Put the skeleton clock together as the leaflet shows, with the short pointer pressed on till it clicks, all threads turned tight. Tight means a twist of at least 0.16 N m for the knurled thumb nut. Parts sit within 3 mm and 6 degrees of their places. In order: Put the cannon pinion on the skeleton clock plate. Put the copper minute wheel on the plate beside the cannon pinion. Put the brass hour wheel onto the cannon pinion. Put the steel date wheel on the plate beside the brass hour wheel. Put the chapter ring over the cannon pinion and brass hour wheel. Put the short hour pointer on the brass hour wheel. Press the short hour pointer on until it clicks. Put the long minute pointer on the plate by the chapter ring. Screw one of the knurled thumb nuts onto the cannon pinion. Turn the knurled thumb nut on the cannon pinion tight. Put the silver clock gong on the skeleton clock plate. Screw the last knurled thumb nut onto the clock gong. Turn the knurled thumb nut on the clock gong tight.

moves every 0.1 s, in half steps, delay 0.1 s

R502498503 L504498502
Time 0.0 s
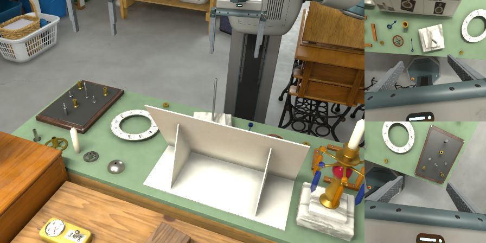C538 R427626542500600500401500517128e425574625 L545624499500600500401500517128e627576491

B504499500
B514497500
R502498499 B526494500
B537492500
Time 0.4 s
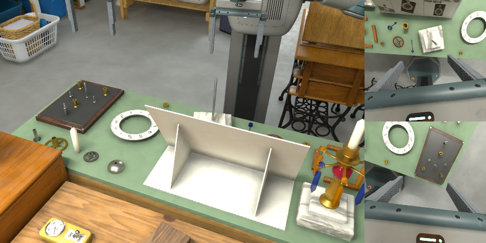C538 R426626539500600500401500517128e424574623 L544623497500600500401500517128e627576488

B545491500
B549490500
B547490500
B542491500
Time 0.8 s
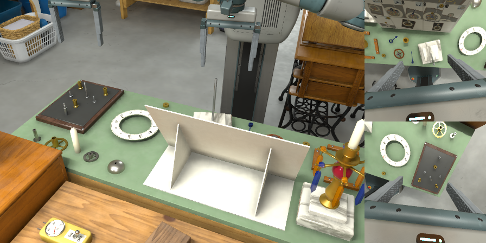C538 R418626519500600500401500517128e417573605 L536625476500600500401500517128e620576471

B533493500
B521495500
hold
hold
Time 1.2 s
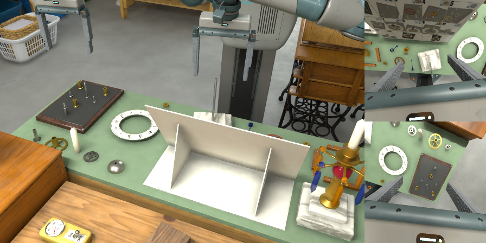C538 R413626507500600500401500517128e411574592 L531625465500600501401500517128e614575457

R503498508 B500500500
R494512494
R481534479
R469558468
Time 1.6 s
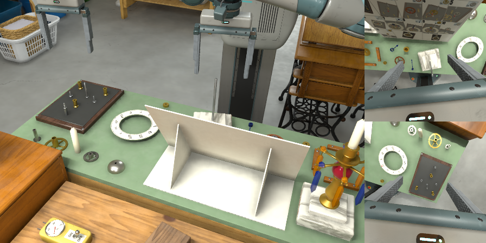C538 R413627507500600500401500517128e411574591 L532624466500600500401500517128e614575457

R460572464498500501475
R451582458498500501500
R445584452498500501468
R442584447
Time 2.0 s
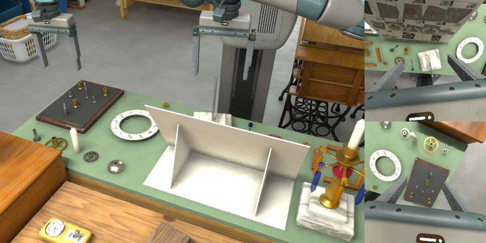C538 R405641500501600501401500517088e411572586 L531624465500600500401500517128e614576457

R442586447497500502475
R442586448
R443588449497500502475
R443588449
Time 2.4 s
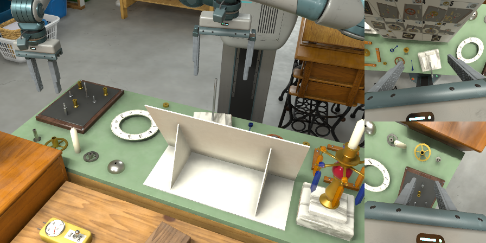C538 R394657490500600501401500517038e412569573 L531624465500600500401500517128e614576457

R444586448
R449582452
R456576459
R470562472
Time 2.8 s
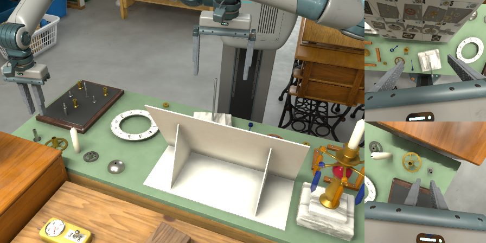C538 R384673481500600501401500517028e414573556 L531624465500600500401500517128e614576457

R482546483
R493522493
R499508498
hold
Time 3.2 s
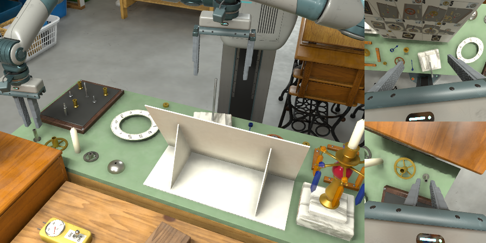C538 R381681478500600500401500517028e415578548 L531624465500600500401500517128e614576457

hold
hold
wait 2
R505492504
hold
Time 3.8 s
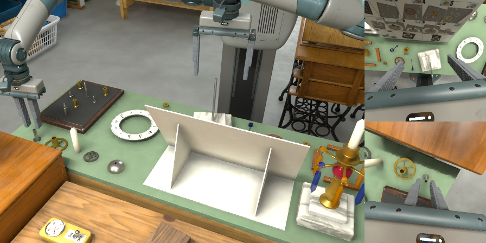C538 R381682478500600500401500517028e415578548 L531624465500600500401500517128e614576457

hold
hold
R499514503
R497532502
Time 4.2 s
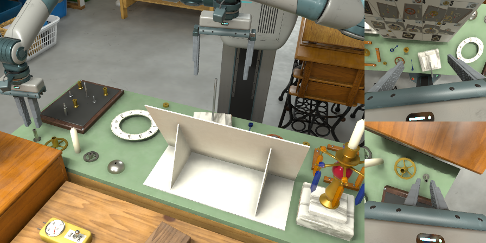C538 R381681478500600500401500517028e415578549 L531624465500600500401500517128e614576457

R498540501
R500534500e505518475
R501522502e507508474
R501512502e508502476
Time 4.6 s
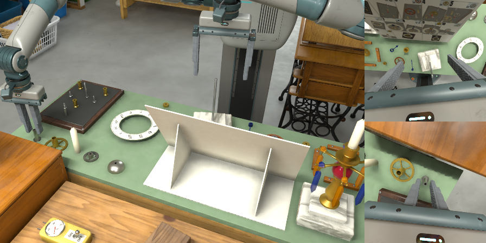C538 R380688478500600500401500517028e415581546 L531624465500600500401500517128e614576457

hold
R504500502
hold
R502498503500500500472
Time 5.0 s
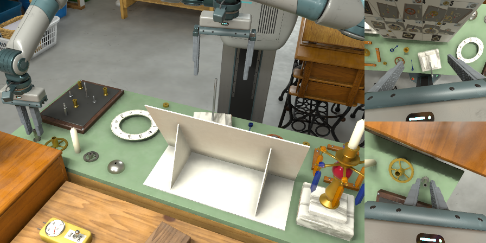C538 R380690478500600500401500517028e416580544 L531624465500600500401500517128e614576457

R501496502
hold
hold
hold
hold
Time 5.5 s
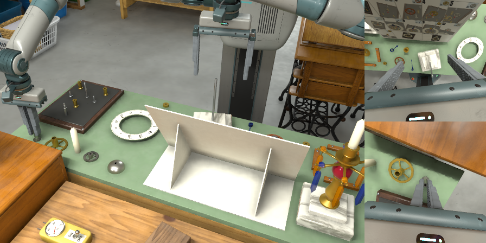C538 R380690478500600500401500517011e416580544 L531624465500600500401500517128e614576457

R507482510
R509468521
R515450548
R521444572
R524446587e478484608
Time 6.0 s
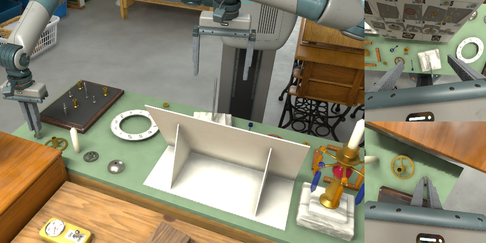C538 R381684483499600500401500517011e413575555 L531624465500600500401500517128e614576457

R524452587e479504610
R524462580
R519472562
R516480547
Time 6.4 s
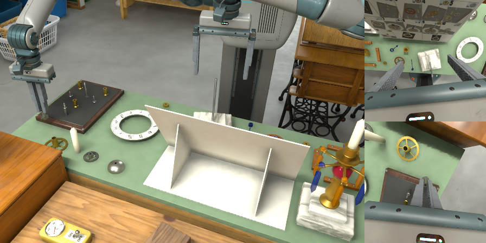C538 R385677496499600499401500517011e410576572 L531624466500600500401500517128e614576457

R514484536
R516486535
R514486536
R513486534e498526537
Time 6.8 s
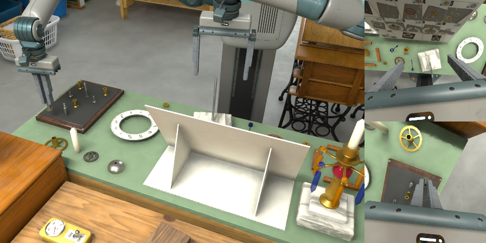C538 R387674503500600500401500517011e409581582 L531624465500600500401500517128e614576457

R515486533e500514529
R519484536e504484524
R527482542e510446522
R530478550e515424523
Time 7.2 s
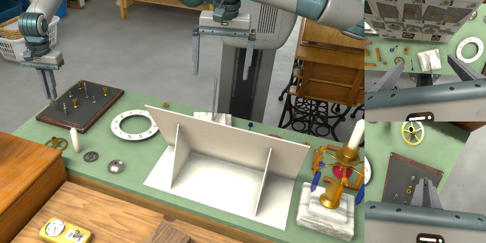C538 R389673508500600500401500517011e409584589 L531624465500600500401500517128e614576457

R532478553e518424524
R536478555
R552472569
R568466582
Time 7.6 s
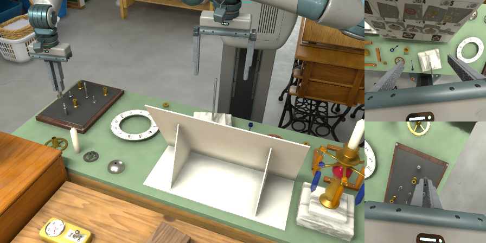C538 R395669517499600500401499517011e413569594 L532624465500600500401500517128e614576457

R576462586e541422559
R571468578
R556484559
R537498538
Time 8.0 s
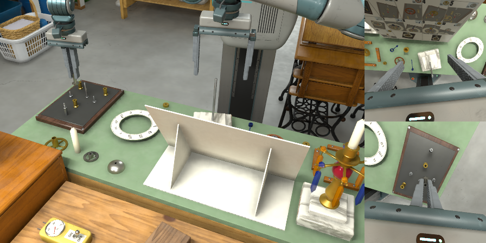C538 R407664531499600499401499517011e420553604 L532624465500600500401500517128e614576457

R520504520
hold
hold
hold
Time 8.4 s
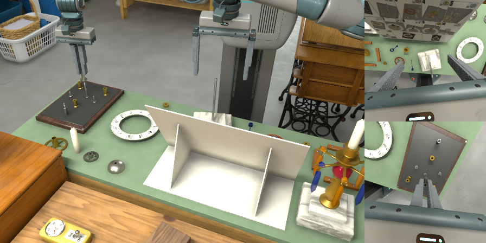C538 R411664536500600500401500517011e423550607 L531624465500600500401500517128e614576457

R504496502
R503496505
R503498508
R503504508
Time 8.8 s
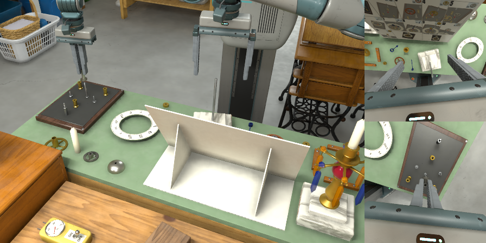C538 R411664536500600500401500517011e423550607 L531624465500600500401500517128e614576457

R503508505
R504510502
R503510501
R503510501
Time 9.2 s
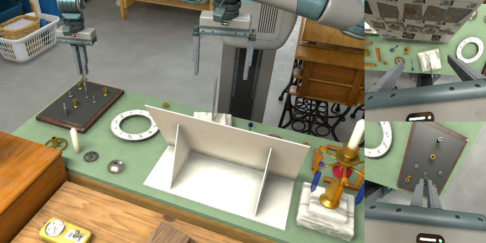C538 R412665537500600500401500517011e423550607 L531624465500600500401500517128e614576457

R501512502
R501512502
R501512502
R502512503
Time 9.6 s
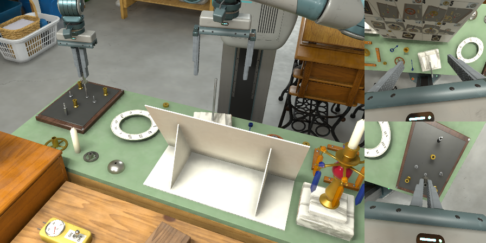C538 R411668537500600500401500517011e422552606 L531624465500600500401500517128e614576457

R504512502
R504512502
R504510502
R502510503
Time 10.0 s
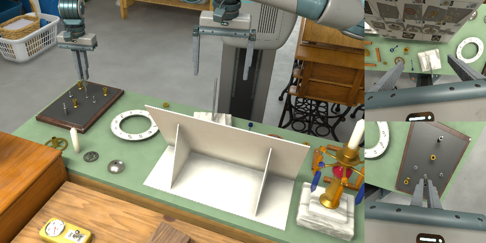C538 R411670537500600500401500517011e421553606 L531624465500600500401500517128e614576457

R502510503
R502512503
R502512503
R502512503
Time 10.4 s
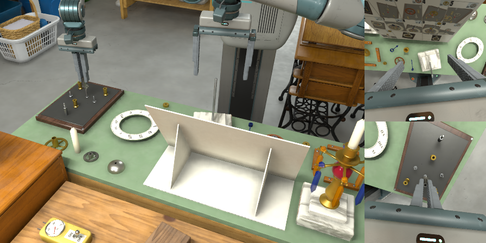C538 R411673537500600500401500517011e420554605 L531624465500600500401500517128e614576457

R504512502
R505512504
R503510505
R503510505
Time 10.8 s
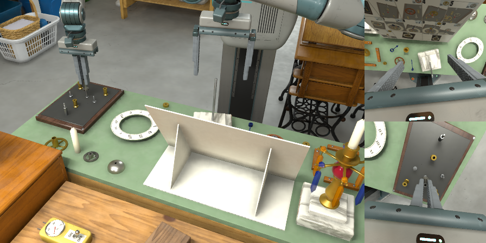C538 R411675537500600500401500517011e419556604 L531624465500600500401500517128e614576457

R503512505
R502512503
R502512503
R502512503
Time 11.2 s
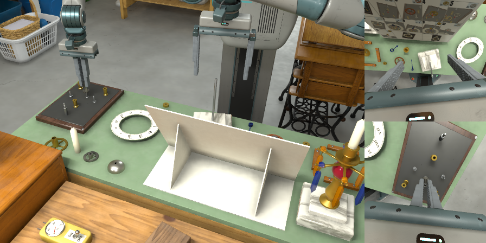C538 R411678537500600500401500517011e419557604 L531624465500600500401500517128e614576457

R505512504
R503512505
R503512505
R503512505
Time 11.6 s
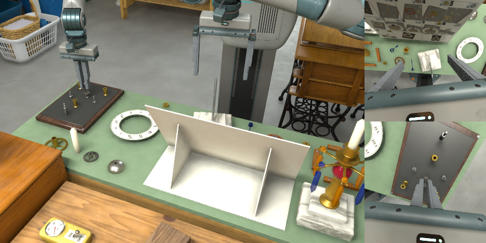C538 R411680537500600500401500517011e418559603 L531624465500600500401500517128e614576457

R503510505
R502508503
R503506505
hold
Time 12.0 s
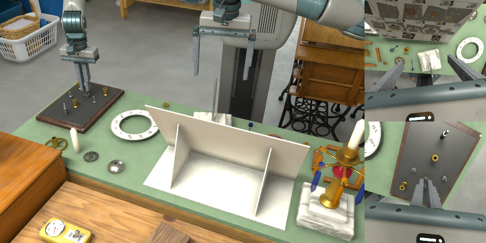C538 R411682537500600500401500517011e417560602 L531624465500600500401500517128e614576457

hold
hold
R501498502500500500500
hold
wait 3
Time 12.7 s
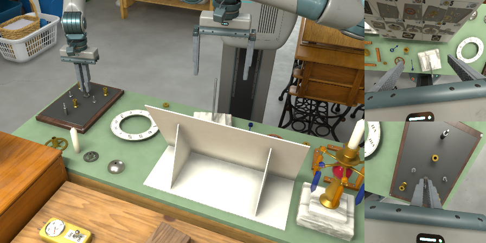C538 R411683537500600500401500517011e417561602 L531624465500600500401500517128e614576457

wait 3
R501498502500500500513
hold
hold
R503496501
hold
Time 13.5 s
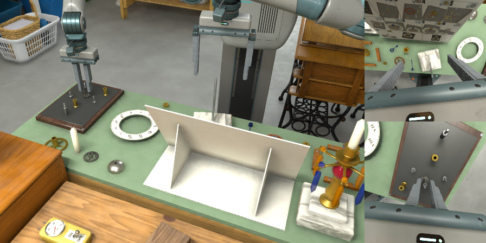C538 R411683537500600500401500517024e417561602 L531624465500600500401500517128e614576457

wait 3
R503490501e499498498 L504490502e496494501
R503480501e499488498 L504480502e496484501
R501468502e497474499 L503468501e496470501
R502456503e496464498 L501458502e496460501
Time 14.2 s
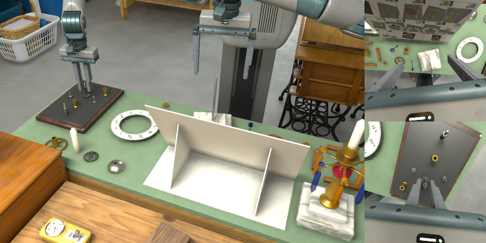C538 R411682536500600500401500517024e417560602 L531623465500600500401500517128e614574457

R501446502e497454499 L501448502e496452501
R503438501e500448500 L502438503e494446502
R503438501e500448500 L504438502e497446502
R504440502e500450500 L504440502e497446502
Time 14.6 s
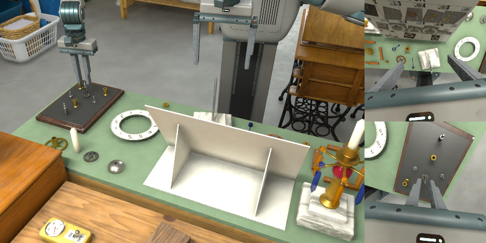C538 R411673536500600500401500517024e417551602 L531614465500600500401500517128e614566457

R502448503e497456499 L504448502e496452501
R501446502e499454498 L503446501e496450501
R501448502e499456498 L501450502e496454501
R501452502e498460497 L501454502e496456501
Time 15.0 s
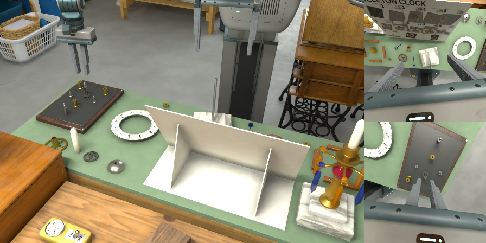C538 R411663537500600500401500517024e417541603 L531604465500600500401500517128e614556457

R504452502e496460498 L502454503e496458501
R503450501e496456498 L504450502e496454501
R503448501e496456498 L504448502e497452499
R501448502e496454498 L504448502e497450499
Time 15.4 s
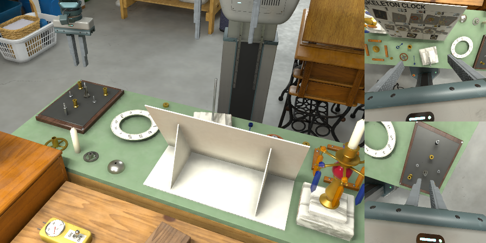C538 R411654536500600500401500517024e417533603 L531596465500600500401500517128e614548457

R502444503e497452499 L504444502e496448501
R502444503e499450498 L504444502e496446501
R504444502e499452498 L502446503e496448501
R503448501e498456497 L502450503e496452501
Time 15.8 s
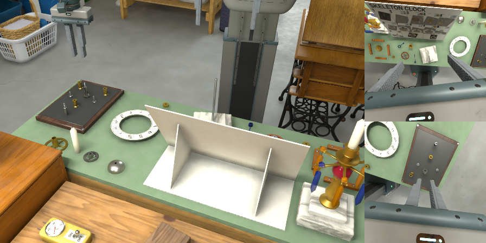C538 R411645537500600500401500517024e417523603 L531586465500600500401500517128e614538457

R503450501e496458498 L501452502e496454501
R501450502e496456498 L503450501e496452501
R501448502e496454498 L503448501e496452501
R502446503e497454499 L504446502e496450501
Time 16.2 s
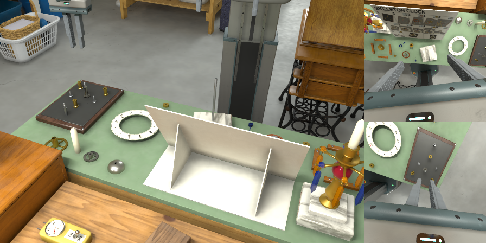C538 R411636536500600500401500517024e417514603 L531577465500600500401500517128e614529457

R504448502e496456498 L504450502e496452501
R504456502e495460496 L504456502e497456499
R503468501e494472494 L504468502e497466499
R503480501e495486496 L504480502
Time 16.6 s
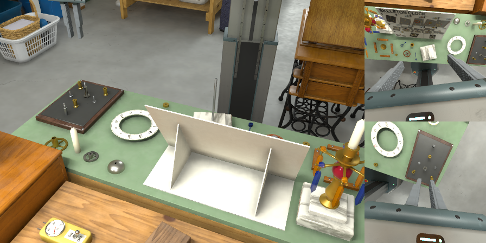C538 R411627537500600500401500517024e417505603 L531568465500600500401500517128e614520457

hold
hold
hold
R522502497
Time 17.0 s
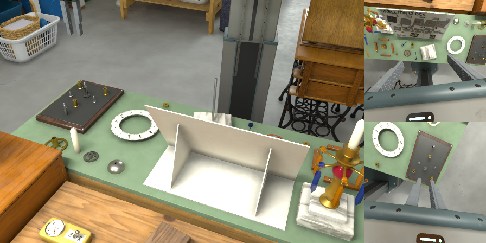C538 R411625536500600500401500517024e417503602 L531566465500600500401500517128e614518457

R547510491
R580522483
R600530477500500500503
R614538473
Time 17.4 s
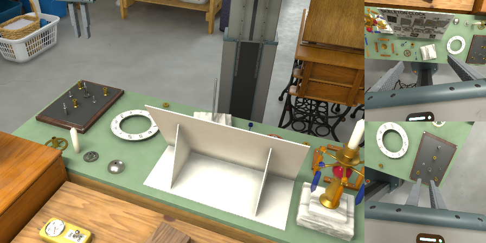C538 R420628534500600500401500517024e416505601 L531566465500600500401500517128e614518457

R618540472
R621540473
R622540475500500500505 L502498503
R624538474
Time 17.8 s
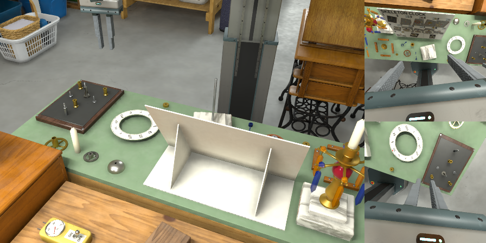C538 R441636529500600500401500517032e411521596 L531566465500600500401500517128e614517457

R623538472
R623536472
R623534472
R624532474e544684428
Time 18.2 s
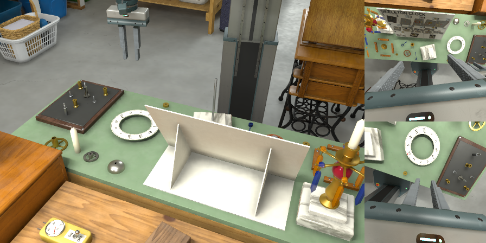C538 R463643524500600500401500517032e409554589 L531566465500600500401500517128e614518457

R626532472500500500503
R626532472
R626532472
R624530471e577608395
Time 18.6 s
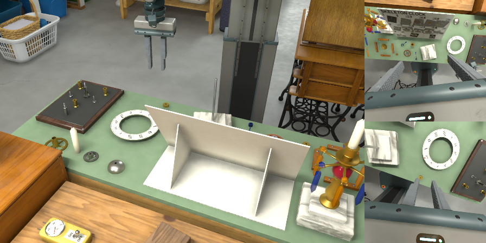C538 R485649519500600500401500517035e419586575 L531566465500600500401500517128e614517457

R624530471e568572381
R623530469e564542372
R623530469e567528370
R622530467e571520372
